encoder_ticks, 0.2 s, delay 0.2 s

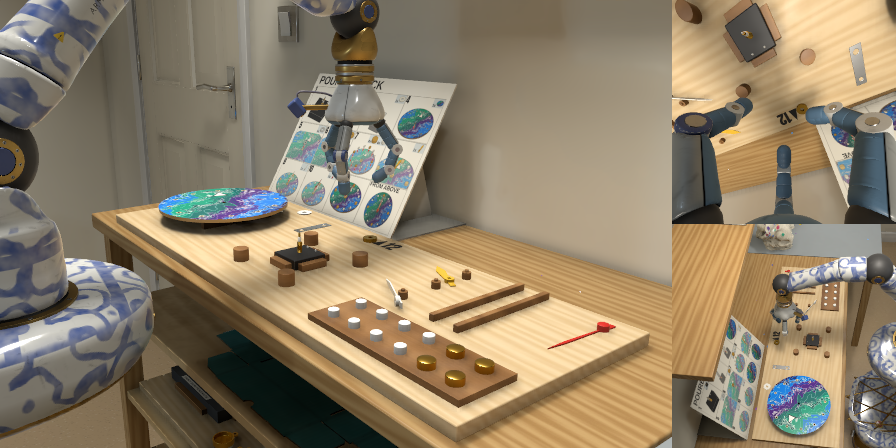R joints -19 35 -12 82 5 66 -34, 574 87 130, -1 -4 -100, 76 65 -4, 63, tips 0 -48 147, 30 17 137, -30 17 137. Torso joints 490. Base. Camera 54 -799 355, 46 84 -28, 88 -48 -1
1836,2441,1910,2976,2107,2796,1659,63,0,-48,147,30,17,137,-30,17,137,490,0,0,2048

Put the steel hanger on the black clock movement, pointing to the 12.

1803,2514,1912,2935,2148,2761,1787,33,0,-28,132,19,12,132,-19,12,132,490,0,0,2048
